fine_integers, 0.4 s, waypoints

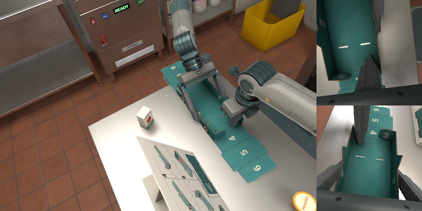R 586 -46 17, 1 64 -77, 100 -2 0, 121. L 555 43 20, 0 -14 -99, -100 2 0, 0. Camera 895 316 692, -18 -58 -80, -88 46 -14
58640,-4586,1691,-18349,-18033,-6673,12077,55458,4289,1957,21289,-21699,1533,0

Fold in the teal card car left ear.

58625,-4568,1551,-18374,-18028,-6648,11535,55535,4290,2262,21277,-21679,1535,0
